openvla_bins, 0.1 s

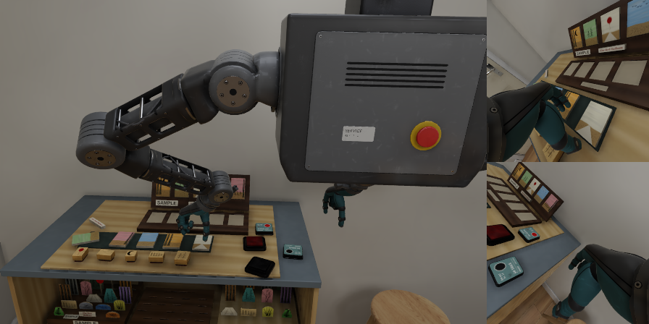R 296 179 1123, -3 95 31, -30 -31 90, 53, tips 15 0 124, 15 93 125, 6 44 74, -10 40 66. L -157 232 1103, -3 95 32, 85 20 -49, 65, tips 15 -7 124, 24 -86 125, 6 -87 125, -10 -40 66. Base. Camera 652, 2 -95 -33

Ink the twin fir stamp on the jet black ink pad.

128 128 128 128 128 128 142 128 128 128 128 128 128 128 128 128 128 128 128 126 129 125 127 142 134 172 128 128 128 128 128 128 128 128 128 128 128 128 128 128 128
